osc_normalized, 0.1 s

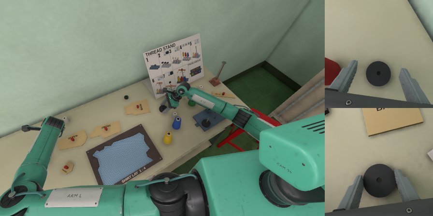R 630 152 17, -3 54 -84, 100 5 0, 54. L 471 842 70, 6 64 -77, 99 -11 -2, 73. Base. Camera 51 298 913, 54 -13 -83, -16 -99 5

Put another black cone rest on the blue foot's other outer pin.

[0.001, -0.001, 0.024, 0.000, 0.000, 0.000, 0.18, 0.000, 0.000, 0.000, 0.000, 0.000, 0.000, -0.33, 0.000, 0.000, 0.000]
